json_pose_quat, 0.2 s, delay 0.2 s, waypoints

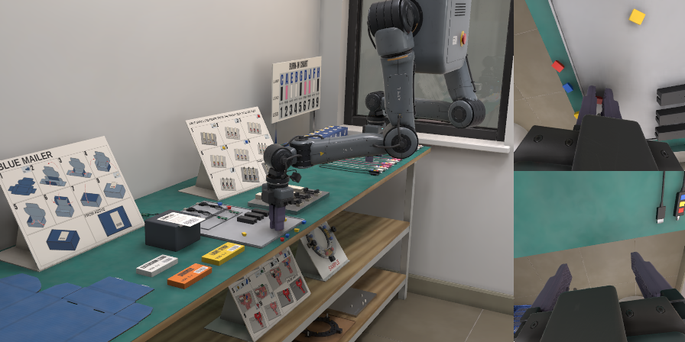R 250 -300 911, 0 0 -100, 0 -100 0, 94. L 311 371 825, 0 -1 -100, 92 -40 0, 13. Base. Camera -551 2058 1476, 47 -85 -25, -87 -49 1
{"right": {"position": [0.250, -0.300, 0.911], "rotation": [0.000, 1.000, 0.000, 0.000], "gripper": 0.094}, "left": {"position": [0.311, 0.371, 0.825], "rotation": [0.003, 0.837, 0.547, -0.002], "gripper": 0.013}, "base": [0.000, 0.000, 0.000]}

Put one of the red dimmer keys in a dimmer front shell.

{"left": {"position": [0.311, 0.369, 0.836], "rotation": [0.002, 0.837, 0.548, -0.002], "gripper": 0.009}}
